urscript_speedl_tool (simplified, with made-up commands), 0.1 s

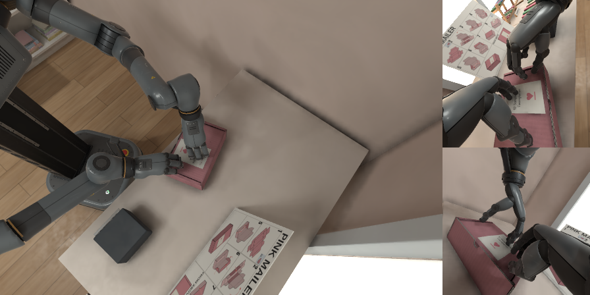R -147 791 266, 46 87 16, 88 -47 3, 14, tips 17 33 123, 25 63 124, 6 62 125, -13 40 67. L -83 783 344, 4 98 21, -17 -20 96, 84, tips 17 3 124, 28 -98 124, 6 -97 125, -17 -96 121. Base. Camera 878, 1 92 38, 100 -1 0

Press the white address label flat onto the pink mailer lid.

right: speedl(in_tool([0.000, 0.000, 0.000, 0.00, 0.00, 0.00]), a=5)
right: rq_move(185)
right: set_thumb([0.000, 0.000, 0.000])
right: set_index([0.000, 0.000, 0.000])
right: set_middle([0.000, 0.000, 0.000])
right: set_ring([0.000, 0.000, 0.000])
left: speedl(in_tool([0.051, 0.038, 0.009, 0.00, 0.00, 0.00]), a=5)
left: rq_move(35)
left: set_thumb([0.000, 0.000, 0.000])
left: set_index([-0.001, 0.009, 0.008])
left: set_middle([0.000, 0.000, 0.000])
left: set_ring([0.000, 0.000, 0.000])
set_base([0.000, 0.000, 0.00])
